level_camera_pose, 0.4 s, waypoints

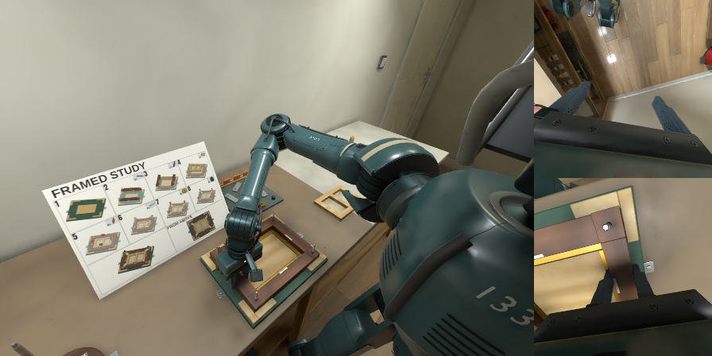R -38 596 371, -4 100 -1, -74 -4 -67, 33. L 81 375 -146, 0 100 0, 20 0 -98, 110. Base. Camera 1432, 4 57 82, 100 -6 0
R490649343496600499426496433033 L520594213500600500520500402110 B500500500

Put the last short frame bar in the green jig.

R490650343500600500426499433021
